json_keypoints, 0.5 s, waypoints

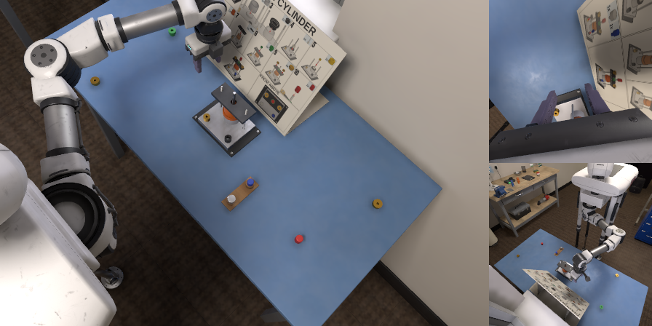R 752 218 121, 1 4 -100, 99 -14 0, 54. Base. Camera 304 -289 1021, 32 23 -92, 72 -69 8
{"arm": {"points": [751.2, 213.4, 240.8, 715.5, 223.2, 120.8, 788.5, 212.7, 120.9]}, "base": [0.0, 0.0, 0.000]}

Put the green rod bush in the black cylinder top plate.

{"arm": {"points": [767.8, 328.6, 210.4, 738.0, 347.3, 90.6, 804.4, 329.6, 91.1]}, "base": [0.1, 0.3, 0.000]}
